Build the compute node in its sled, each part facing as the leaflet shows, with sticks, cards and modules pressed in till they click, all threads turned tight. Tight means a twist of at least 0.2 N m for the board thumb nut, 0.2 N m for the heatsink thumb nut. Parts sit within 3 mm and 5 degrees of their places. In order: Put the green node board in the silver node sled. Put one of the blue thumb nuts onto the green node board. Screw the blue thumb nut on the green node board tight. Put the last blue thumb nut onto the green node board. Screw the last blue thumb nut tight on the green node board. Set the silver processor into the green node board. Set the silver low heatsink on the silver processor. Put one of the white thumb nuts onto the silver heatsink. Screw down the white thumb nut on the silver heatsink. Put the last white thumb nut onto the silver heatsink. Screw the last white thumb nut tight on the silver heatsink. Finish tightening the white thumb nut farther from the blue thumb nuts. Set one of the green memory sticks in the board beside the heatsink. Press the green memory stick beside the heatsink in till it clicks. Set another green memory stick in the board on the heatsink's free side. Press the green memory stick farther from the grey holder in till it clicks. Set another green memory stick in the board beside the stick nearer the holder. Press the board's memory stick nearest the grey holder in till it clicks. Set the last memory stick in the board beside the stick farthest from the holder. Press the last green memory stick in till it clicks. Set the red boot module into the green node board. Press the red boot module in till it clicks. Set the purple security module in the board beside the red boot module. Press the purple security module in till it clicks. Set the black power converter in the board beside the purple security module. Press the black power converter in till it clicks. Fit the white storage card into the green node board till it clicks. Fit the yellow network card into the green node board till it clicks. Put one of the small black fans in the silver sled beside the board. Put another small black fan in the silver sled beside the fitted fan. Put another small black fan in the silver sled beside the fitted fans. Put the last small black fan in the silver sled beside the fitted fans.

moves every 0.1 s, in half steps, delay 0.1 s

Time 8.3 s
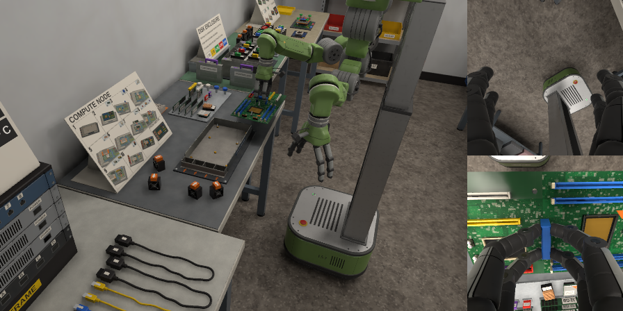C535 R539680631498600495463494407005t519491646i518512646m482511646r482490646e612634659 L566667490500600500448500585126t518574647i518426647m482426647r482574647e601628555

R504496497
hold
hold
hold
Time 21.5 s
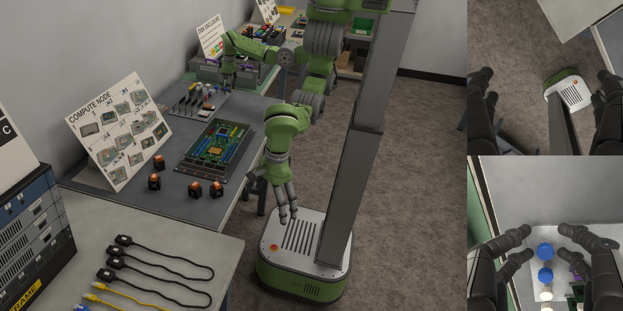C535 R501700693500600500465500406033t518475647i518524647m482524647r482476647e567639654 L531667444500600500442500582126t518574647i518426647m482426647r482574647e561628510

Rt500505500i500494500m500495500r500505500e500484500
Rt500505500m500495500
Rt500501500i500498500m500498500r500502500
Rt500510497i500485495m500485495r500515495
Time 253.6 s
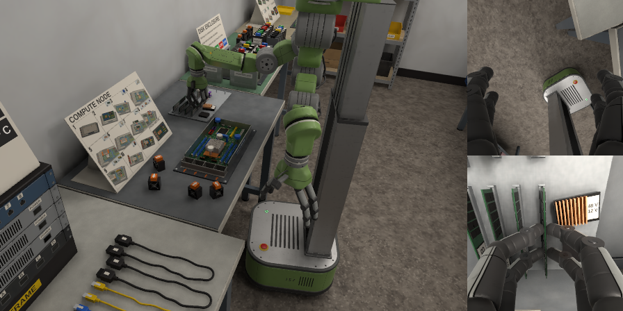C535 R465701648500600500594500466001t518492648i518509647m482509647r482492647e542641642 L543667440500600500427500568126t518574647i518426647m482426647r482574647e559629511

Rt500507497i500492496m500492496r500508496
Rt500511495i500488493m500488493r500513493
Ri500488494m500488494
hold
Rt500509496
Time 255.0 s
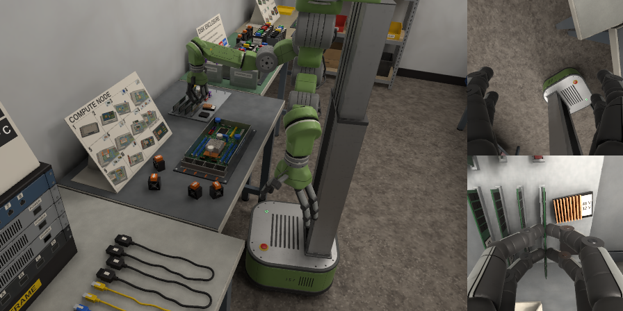C535 R465696648500600500594500466000t518493646i518507646m482507646r482493646e541640642 L543667440500600500427500568126t518574647i518426647m482426647r482574647e559629511

R502480501
R503460499
R506440481
R509432454
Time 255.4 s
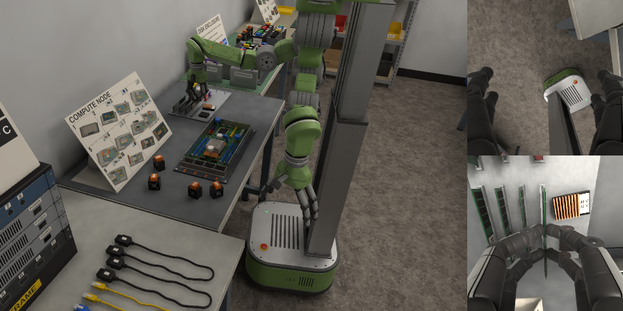C535 R465691647500600500594500466000t518493646i518507646m482507646r482493646e541637641 L543667440500600500427500568126t518574647i518426647m482426647r482574647e559629511

R512454422499500497500
R515484400
R517498390499498497500e504494465 Le500502500
R517500390497498497500
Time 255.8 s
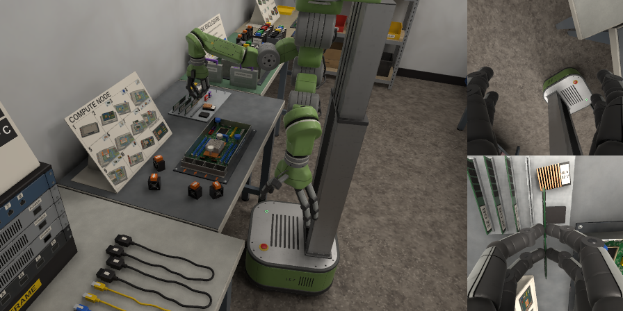C535 R467683632501600500594499466000t518493646i518507646m482507646r482493646e542636637 L543667440500600500427500568126t518574647i518426647m482426647r482574647e559629511

R516498392497498497500
R518498392
R519498391499500497500
R517500390497500497500
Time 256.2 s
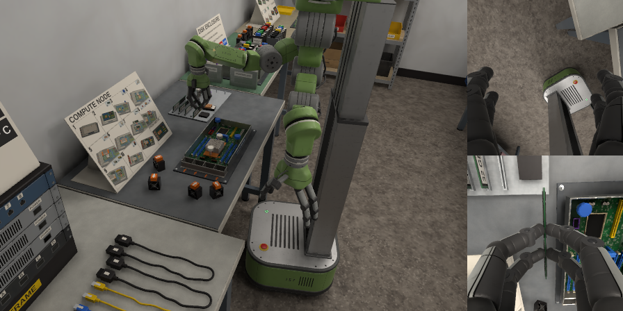C535 R471683608503600500594497467000t518493646i518507646m482507646r482493646e542635629 L543667440500600500427500568126t518574647i518426647m482426647r482574647e559629511

R517500390
R516498392496498498500
R515500393497498497500
R516506398
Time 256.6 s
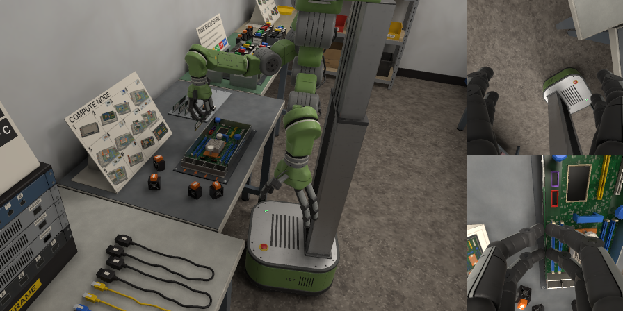C535 R475683580506600499594494468000t518493646i518507646m482507646r482493646e537633616 L543667440500600500427500568126t518574647i518426647m482426647r482574647e559629512

R513530425
R507554457
R505554483
R503542499
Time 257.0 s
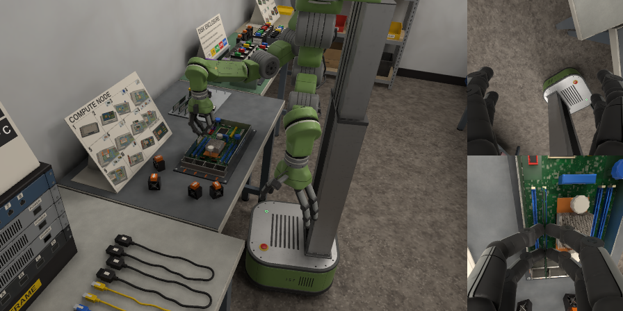C535 R477691565507600499594493468000t518493646i518507646m482507646r482493646e536635610 L543667440500600500427500568126t518574647i518426647m482426647r482574647e559629512

R500524504
hold
hold
hold
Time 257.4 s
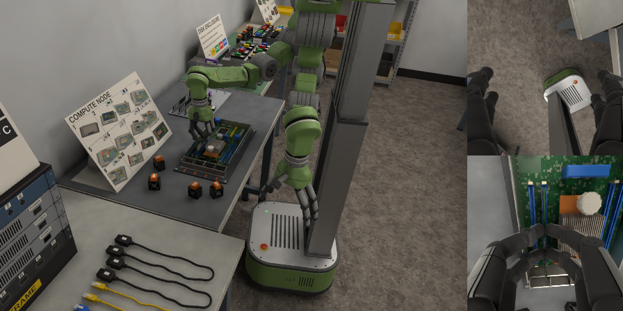C535 R477695565506600498594493468000t518493646i518507646m482507646r482493646e536636610 L543667440500600500427500568126t518574647i518426647m482426647r482574647e559629512

R504504502
R506510502498500499500
R506512502
R503510503
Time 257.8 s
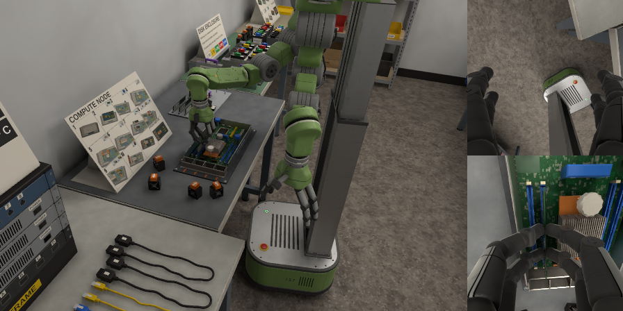C535 R477697565507600498594493468000t518493646i518507646m482507646r482493646e536637611 L543667440500600500427500568126t518574647i518426647m482426647r482574647e559629512

R501506503
hold
hold
hold
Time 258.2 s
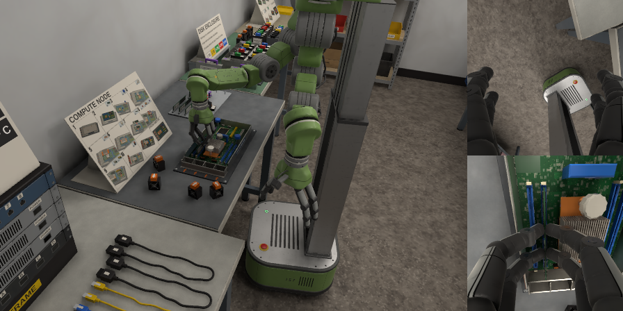C535 R477698565507600498594493468000t518493646i518507646m482507646r482493646e536637611 L543667440500600500427500568126t518574647i518426647m482426647r482574647e559629512

Rt500505498i500494497m500494497r500506497
Rt500501500i500499500m500499500r500501500
Rt500499500i500501500m500501500r500499500
Rt500498500i500502500m500502500r500499500
Rt500498500i500502500m500503500r500498500
Ri500503500
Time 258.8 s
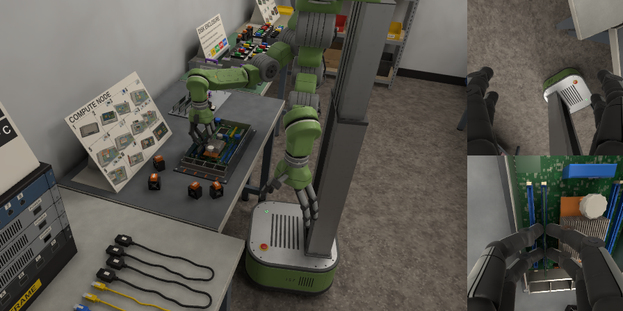C535 R477698565507600498594493468002t518491647i518508646m482508646r482491646e536637611 L543667440500600500427500568126t518574647i518426647m482426647r482574647e559629512

Rm500503500
Rt500499499i500503500
Ri500504501m500504501
hold
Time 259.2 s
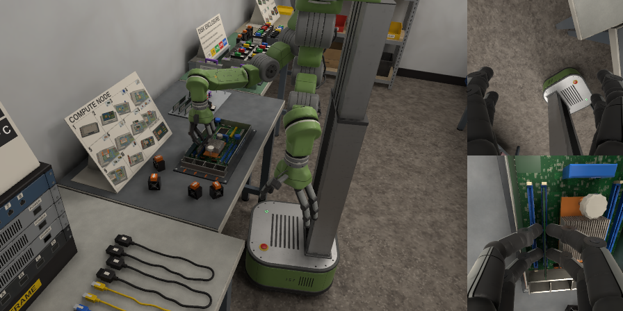C535 R477698565507600498594493468004t518490646i518509645m482509645r482490646e536637611 L543667440500600500427500568126t518574647i518426647m482426647r482574647e559629512

Ri500504501
Ri500505501m500505501
Ri500505502m500505502
R504494500
R504484500m500505502
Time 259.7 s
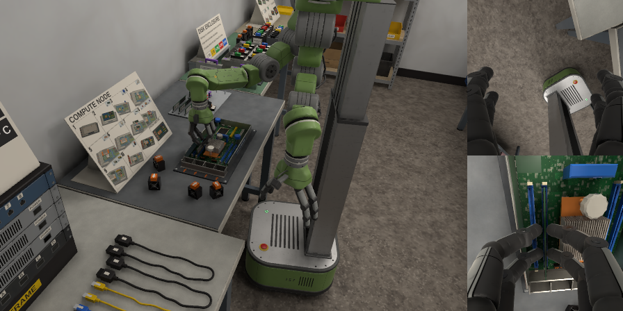C535 R477698565507600498594493468006t518489646i518511646m482511646r482489646e536637611 L543667440500600500427500568126t518574647i518426647m482426647r482574647e559629512

R506480501502500505500
R504484500503500512500i500501500m500501500
R504490500503500512500t500499501i500498500m500498500r500499500
hold
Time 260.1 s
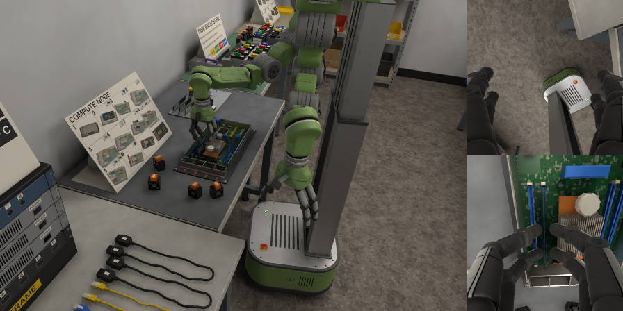C535 R478695565502600499595498468009t518489646i518514647m482514647r482489646e538638611 L543667440500600500427500568126t518574647i518426647m482426647r482574647e559629512

hold
Rr500499500
hold
R501498503t500506500i500494500m500495500r500505500
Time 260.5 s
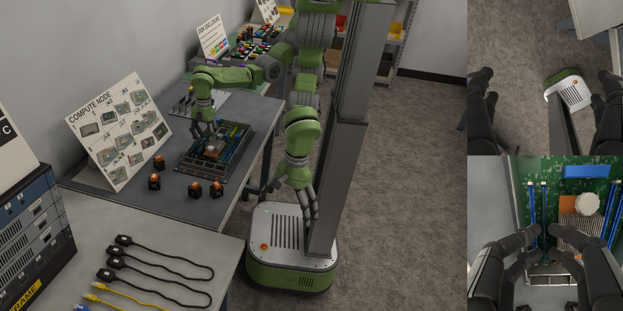C535 R477695565500600500595500468008t518488647i518512647m482512647r482488646e539638611 L543667440500600500427500568126t518574647i518426647m482426647r482574647e559629512

Rr500505500
Rt500506500i500494500m500494500
Rt500502500i500498500m500497500
R502504501t500511495i500485493m500485493r500514494
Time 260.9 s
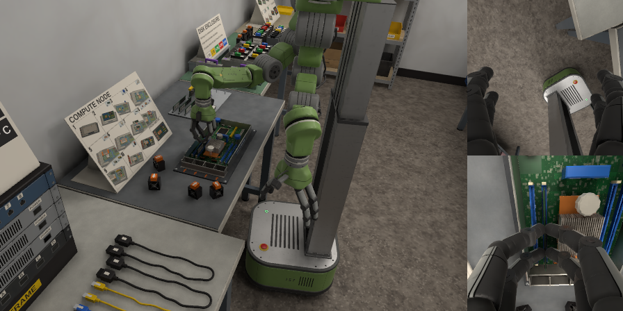C535 R477695565500600500595500468000t518493647i518507647m482507647r482492647e539638611 L543667440500600500427500568126t518574647i518426647m482426647r482574647e559629512

R502512501502502501500t500524486i500467479m500468479r500532480
R502518501t500528482i500462472m500463473r500537474
R502520501t500520488i500471481m500472482r500528482
R503526503i500471482m500474484r500525484
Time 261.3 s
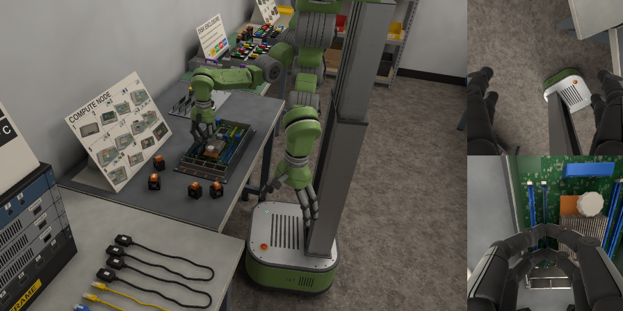C535 R477697565500600500594500467000t518496646i518506646m482504645r482496645e539638611 L543667440500600500427500568126t518574647i518426647m482426647r482574647e559629512

R503534503t500520488i500470481m500473483r500527483
R503536503t500520488i500470480m500471482r500528482
R501536503t500516492i500474485m500476487r500524487
Rt500512494i500479489m500482491r500518491
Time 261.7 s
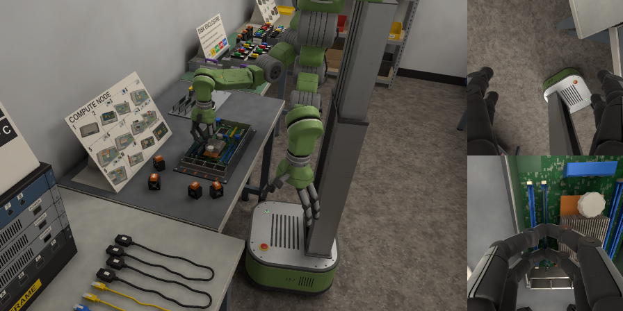C535 R477697565498600500594501467000t519497645i518506646m482504645r482496645e539638611 L544667441500600500427499568126t518574647i518426647m482426647r482574647e559629511

R503536503502500496500t500508497i500484493m500487495r500513495
Rt500509496i500482492m500486494r500513494
Ri500483492
Rt499503499i500490496m500492498r500506498
R503530503m500493498
R503522503
R503506503
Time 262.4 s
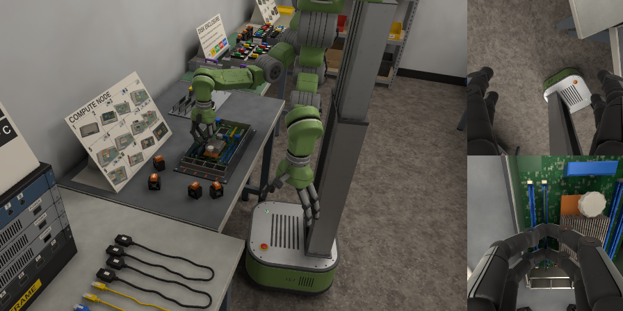C535 R477697565499600499594501467000t519498645i518506647m482505645r482496645e539639611 L544667441500600500427500568126t518574647i518426647m482426647r482574647e559629511

R503486503
R503472503
R503466503t500505498i500489495m500492497r500508496
R505476504t500506497i500487494m500490496r500510495
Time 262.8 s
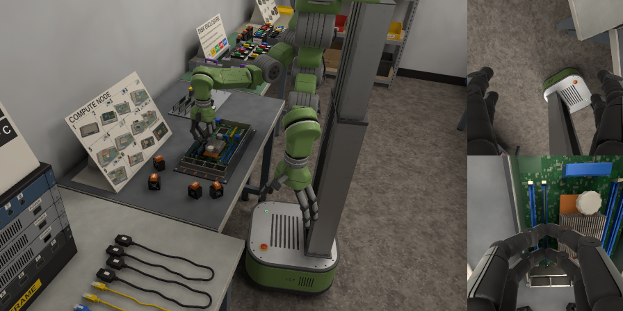C535 R477694565500600500594500467000t518497646i518507647m482505646r482494646e539638611 L543667440500600501427500568126t518574647i518426647m482426647r482574647e559629511

Rt500507497i500486493m500489495r500511495
R502498501t500508496i500484492m500487494r500513494
Rt500509496i500483492m500486494r500514493
Rt500510495i500482491m500485493r500515492
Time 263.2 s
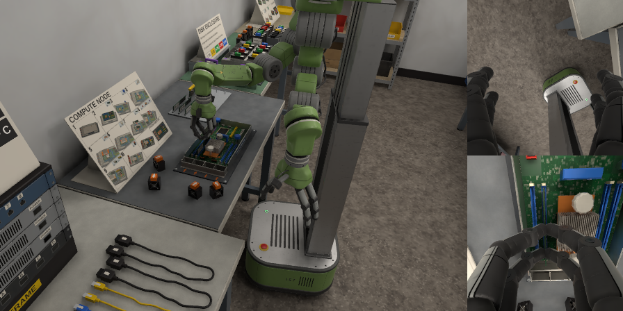C535 R477691565500600500594500467000t518496646i518507647m482505646r482494646e539637611 L543667440500600500427500568126t518574647i518426647m482426647r482574647e559629512

Rt500504499i500491496m500494498r500507497
R503496503t500501499i500494497m500497498r500504498
R501486513t500498500i500497498m500500499r500501499
R495480531t500493500i500503499m500506500r500495500
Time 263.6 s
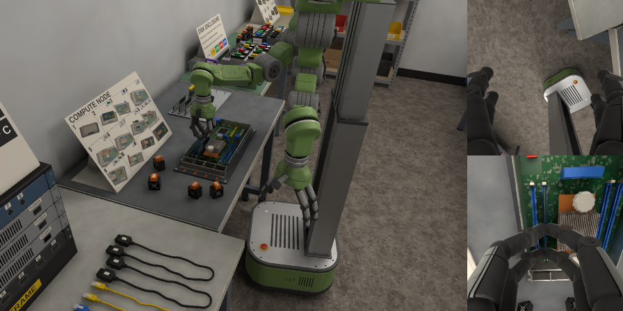C535 R477691565500600500594500467000t519496646i518507648m482505646r482493646e539637611 L543667440500600500427500568126t518574647i518426647m482426647r482574647e559629512

R488484562t500490500i500508499m500509500r500492500
R480492592m500508501
R478496606
R478498611500502500500i500502500
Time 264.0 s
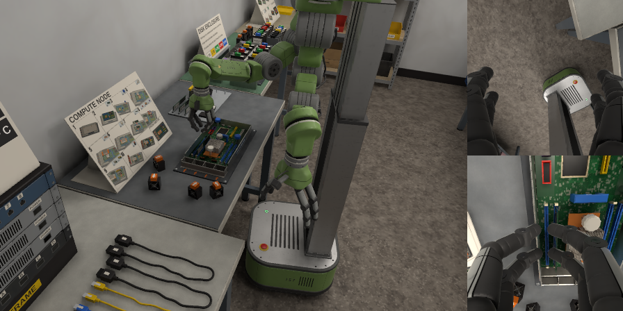C535 R474688578500600500594500467010t519486646i518513646m482513646r482487646e540638617 L543667440500600500427500568126t518574647i518426647m482426647r482574647e559629512

R478500611
R477500610
R477498610t500501500i500499500m500499500r500501500
R477498610
